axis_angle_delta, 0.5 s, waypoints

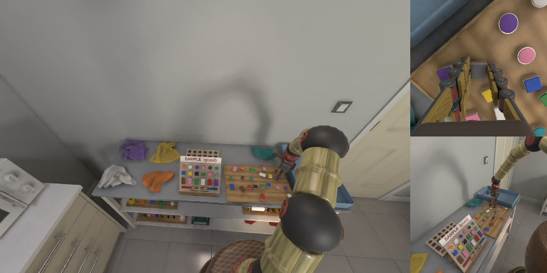R 493 -430 836, 0 0 -100, -65 76 0, 25. Base. Camera 58 167 1743, 70 -16 -69, -22 -98 0

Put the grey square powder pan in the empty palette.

position: 1.1 1.6 2.9; rotation: -0.03 -0.20 0.98 1.5; gripper: 2.0
base: 0.0 0.0 0.0
